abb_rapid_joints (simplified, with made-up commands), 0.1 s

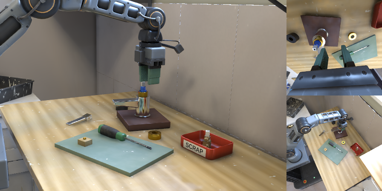R joints -3 40 64 0 76 -4, 623 34 1014, 0 0 -100, 13 -99 0, 39. Torso joints 468. Camera 154 -977 1244, 39 89 -25, 92 -40 2
MoveAbsJ [-3.5,39.9,64.3,-0.1,75.7,-4.1], v10, fine, tool0;
g_MoveTo 39.5;
Set_torso [467.9];

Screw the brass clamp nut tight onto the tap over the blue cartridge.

MoveAbsJ [1.7,37.5,69.3,0.0,73.0,-23.3], v300, fine, tool0;
g_MoveTo 56.0;
